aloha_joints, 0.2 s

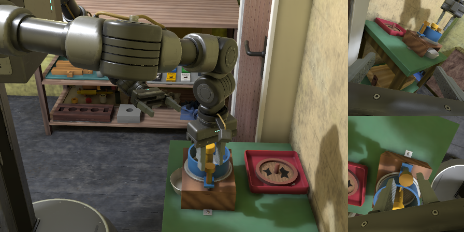R joints 93 26 -111 83 -71 5 27, 581 -243 148, 0 -1 -100, -87 -49 0, 40. L joints 3 43 -53 102 9 12 -138, 444 145 61, 67 -74 -9, -71 -67 22, 110. Torso joints 706. Camera 525 -1077 793, -3 85 -52, 100 4 0
[0.049, 0.745, -0.921, 1.784, 0.149, 0.212, -2.401, 1.00, 1.622, 0.456, -1.939, 1.442, -1.236, 0.082, 0.479, 0.36, 0.706]

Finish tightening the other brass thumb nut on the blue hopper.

[0.049, 0.749, -0.919, 1.793, 0.148, 0.207, -2.399, 1.00, 1.704, 0.441, -1.999, 1.515, -1.231, 0.087, 0.443, 0.36, 0.704]
